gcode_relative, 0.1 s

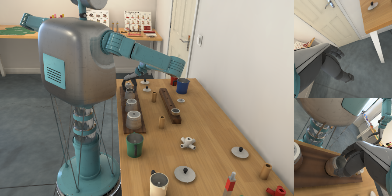R 273 -141 878, 0 0 -100, -29 96 0, 46, tips 15 14 125, 21 74 125, 4 74 125. L 351 378 899, 0 0 -100, -98 22 0, 74, tips 15 -2 124, 21 -91 126, 4 -91 125. Base. Camera -729 -976 1532, 72 50 -48, 59 -81 5

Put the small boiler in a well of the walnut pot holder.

T1 G91 G1 X0.0 Y0.0 Z-2.5 A0.0 B0.0 C0.0 S30.8
T2 G91 G1 X0.0 Y0.0 Z0.0 A0.0 B0.0 C0.0 S74.2
